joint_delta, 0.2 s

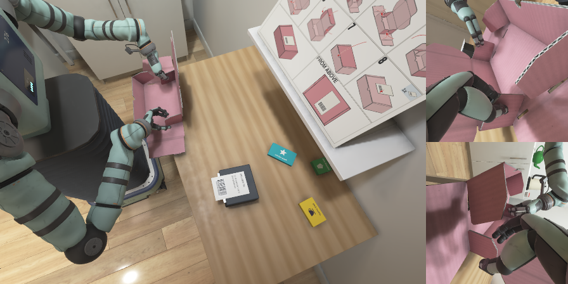R joints 14 50 -44 131 27 -47 -21, 394 -120 806, 74 -3 -67, 4 100 0, 40, tips 13 13 104, 18 66 105, 4 66 105. L joints 26 31 -28 110 76 -81 -31, 450 99 790, 35 0 -94, -1 100 0, 0, tips 13 -34 104, 17 -43 106, 4 -43 105. Torso joints 229. Base. Camera 418 -537 1506, 15 36 -92, 93 -36 1

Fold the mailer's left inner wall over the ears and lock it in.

R437443508519422454529501t500500500i500500500 L500500500499499501499500t501476488i499518492m500506498 B500500500
